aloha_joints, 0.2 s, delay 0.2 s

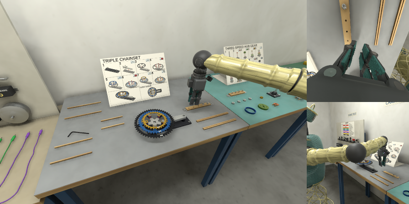R joints 104 44 83 99 -79 -91 -41, 764 -188 944, 0 0 -100, -100 -10 0, 20. Torso joints 520. Base. Camera 137 4 1383, 81 5 -59, 6 -100 0
[1.819, 0.769, 1.443, 1.733, -1.385, -1.591, -0.715, 0.18, 0.520, 0.000, 0.000, 0.000]

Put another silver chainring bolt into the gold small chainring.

[1.783, 0.787, 1.459, 1.616, -1.425, -1.605, -1.519, 0.18, 0.519, 0.000, 0.000, 0.000]
